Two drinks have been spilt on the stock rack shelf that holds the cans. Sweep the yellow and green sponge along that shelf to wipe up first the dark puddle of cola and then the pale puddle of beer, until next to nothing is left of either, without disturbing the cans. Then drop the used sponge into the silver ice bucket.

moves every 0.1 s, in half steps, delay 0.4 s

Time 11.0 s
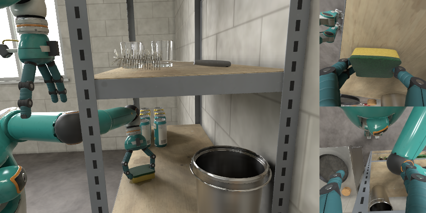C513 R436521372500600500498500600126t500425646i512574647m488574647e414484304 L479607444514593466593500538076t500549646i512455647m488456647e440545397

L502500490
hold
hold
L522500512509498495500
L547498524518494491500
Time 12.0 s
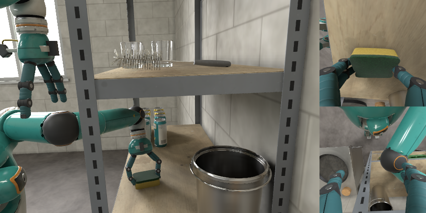C513 R436521372500600500498500600126t500425646i512574647m488574647e414485304 L486607436514595473596494528076t500549646i512456647m488456647e435543390

L604466531512480463500t500495500e510502516
L603464525505480458500e511498520
L605462517495482455500
L598458506485486453500
L593456499475490451500
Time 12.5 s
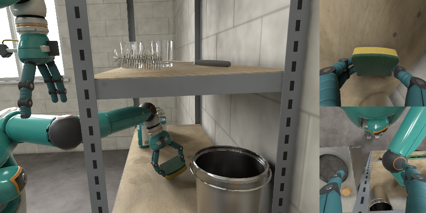C513 R436521372500600500498500600126t500425646i512574647m488574647e414485304 L513601447540592498585464538076t500549646i512456647m488456647e437546393

L581450489469496452500
L568444481467504456500
L555436472464512460500
L544432467461518463500
L535426461461524465500
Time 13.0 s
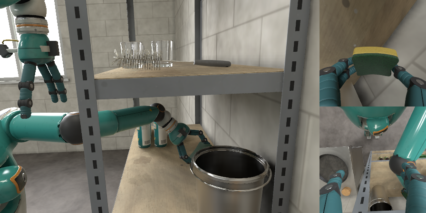C513 R436521372500600500498500600126t500425646i512574647m488574647e414484304 L541589449573568496558440555075t500549645i512456647m488457647e441546400

L525424457462530470500e514478551
L516422450463536476500
L509418443465540480500
L498424435466540486500
L492428426469542493500
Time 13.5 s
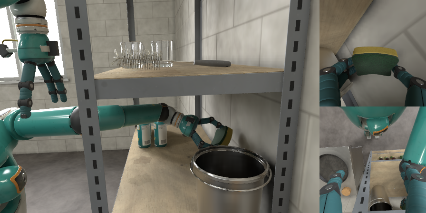C513 R436521372500600500498500600126t500425646i512574647m488574647e414484304 L554571440588533466547443567075t500549645i512456647m488457647e445543410

L486444411477542504500
L482468400486540514500
L476490399495534519500
L473506406502528523500
L473510419506522523500
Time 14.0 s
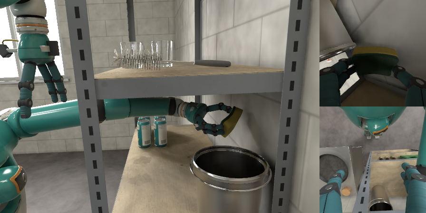C513 R436521372500600500498500600126t500425646i512574647m488574647e414484304 L554549421571506430566457562075t500549645i512456647m488457647e448539424

L475510431509518522500
L477508442509516518500
L481506456508512513500
L489504478505506507500
L497502493502502502500
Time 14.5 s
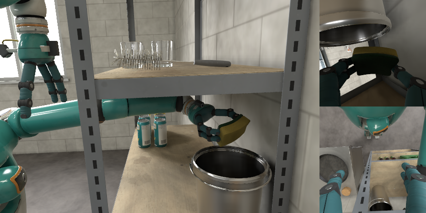C513 R436521372500600500498500600126t500425646i512574647m488574647e414484304 L547548395547517413587474542075t500549645i512456647m488457647e448539425

L500500500
hold
hold
Lt500501501i500498501m500498501
Lt500510501i500488501m500487501
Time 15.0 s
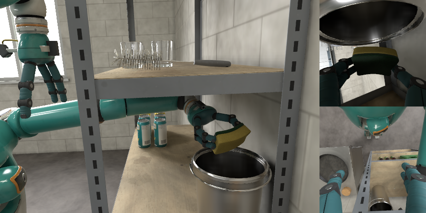C513 R436521372500600500498500600126t500425646i512574647m488574647e414484304 L544550387539525411592479534075t500549645i512456647m488457647e448539425

Lt500516500i500481500m500480500
Lt500514499i500483499m500482499
hold
Li500496499m500496499
Lt500501500
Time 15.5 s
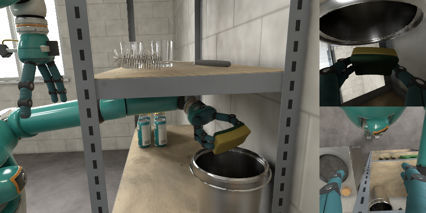C513 R436521372500600500498500600126t500425646i512574647m488574647e414484304 L544549387539525411592479534090t500555646i512448648m488449648e448539425

hold
hold
L499500504
L495500521494502499500
L491498541488504500500
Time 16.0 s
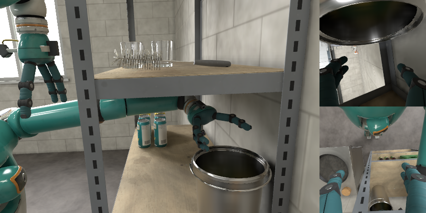C513 R436521372500600500498500600126t500425646i512574647m488574647e414484304 L544549387539525411592479534114t500566645i512435647m488435647e448539425

L486498561484506499500
L480498572484508499500
L473502579486510500500
L467506582490510498500
L466508575494508499500
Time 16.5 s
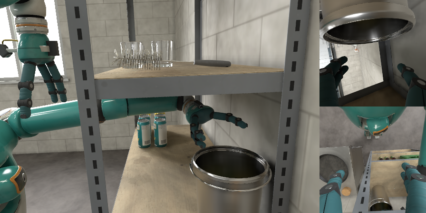C513 R436521372500600500498500600126t500425646i512574647m488574647e414484304 L542549393537519409592481534114t500566645i512435647m488435647e448539427

L467506564496508499500
L469504554498508500500
L474504546498506500500
L486502526
L494502509
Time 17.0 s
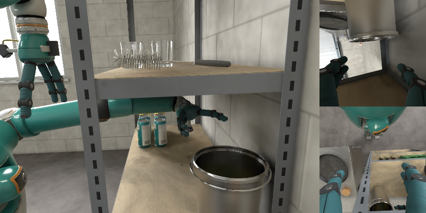C513 R436521372500600500498500600126t500425646i512574647m488574647e414484304 L534550414530510405594484528114t500566645i512435647m488435647e449541437

hold
hold
hold
hold
hold
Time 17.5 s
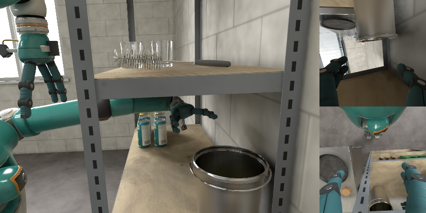C513 R436521372500600500498500600126t500425646i512574647m488574647e414484304 L529551422527508404595484526114t500566645i512435647m488435647e449541441

hold
hold
hold
hold
hold
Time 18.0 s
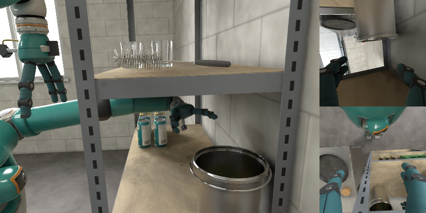C513 R436521372500600500498500600126t500425646i512574647m488574647e414484304 L529551422527509404595484525114t500566645i512435647m488435647e449541441

hold
hold
hold
hold
hold
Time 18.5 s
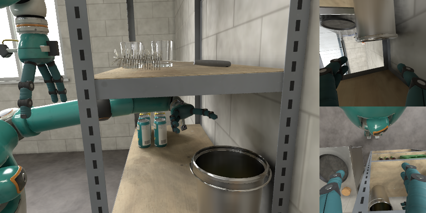C513 R436521372500600500498500600126t500425646i512574647m488574647e414484304 L529551422527509404595484525114t500566645i512435647m488435647e449541441

hold
hold
hold
hold
hold
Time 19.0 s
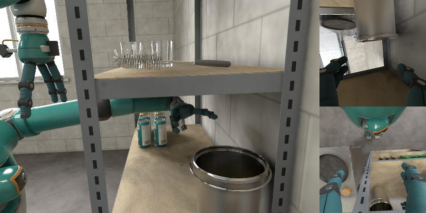C513 R436521372500600500498500600126t500425646i512574647m488574647e414484304 L529551422527509404595484525114t500566645i512435647m488435647e449541441

done
